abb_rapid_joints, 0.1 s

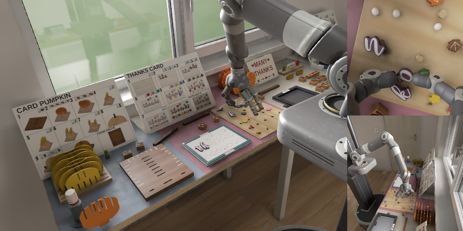R joints -18 61 -40 95 37 52 97, 624 -107 37, -2 -1 -100, -91 -40 2, 22, tips 0 -25 158, 30 108 170, 0 21 160, -30 106 171. Torso joints 782. Base. Camera -277 681 701, 78 -37 -51, -48 -87 -10
MoveAbsJ [-18.3,61.2,-39.6,94.6,37.1,52.4,97.1], vmax, fine, tool0;
g_MoveTo 22.5;
Set_thumb [0.0,-25.0,158.0];
Set_index [30.3,108.2,169.6];
Set_middle [0.0,20.8,160.0];
Set_ring [-30.3,106.1,170.8];
Set_torso [781.7];
Set_base [0.0,0.0,0.0];

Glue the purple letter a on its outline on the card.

MoveAbsJ [-20.5,55.4,-37.9,100.1,33.1,49.2,87.3], vmax, fine, tool0;
g_MoveTo 7.7;
Set_thumb [0.0,-21.3,156.8];
Set_index [30.3,104.9,171.1];
Set_middle [0.0,16.6,157.6];
Set_ring [-30.3,103.6,172.1];
Set_base [0.2,0.0,0.0];
